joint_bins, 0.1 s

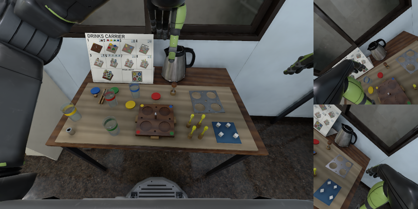R joints 37 116 -19 119 105 -61 21, 365 -419 349, 0 0 -100, 100 0 0, 96, tips 15 -12 123, 21 106 124, 4 106 125, -13 107 122, -28 104 102. L joints 108 7 -63 96 72 -115 80, 427 -36 429, 0 0 -100, -100 0 0, 96, tips 15 12 123, 21 -106 124, 4 -106 125, -13 -107 122, -28 -104 102. Torso joints 388. Base. Head 0 52. Camera 100 -1 590, 62 0 -79, 0 -100 0

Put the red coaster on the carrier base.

129 128 127 128 128 128 128 255 128 128 128 128 128 128 128 128 128 128 128 128 128 128 128 128 128 128 129 128 128 129 255 128 128 128 128 128 128 128 128 128 128 128 128 128 128 128 128 138 134 125 128 128
